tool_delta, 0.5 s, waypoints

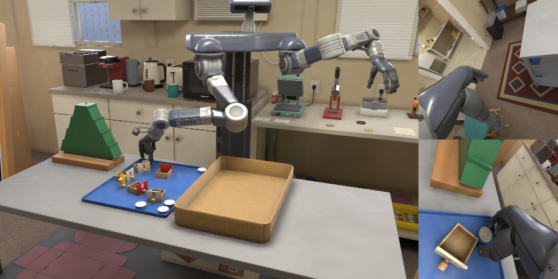R -274 600 1514, 0 100 0, -61 0 79, 29, tips 15 17 124, 15 77 125, 6 44 74, -10 41 66, -21 39 60. L 736 294 1588, 0 100 0, -32 0 95, 96, tips 15 12 123, 21 -106 124, 4 -106 125, -13 -107 122, -28 -104 102. Base. Camera 629, 0 32 95, 100 0 0

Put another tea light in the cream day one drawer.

R499507507500500500500t500500500i500499500m501500500r500500500l500500499 L500500500500500500500 B500500500
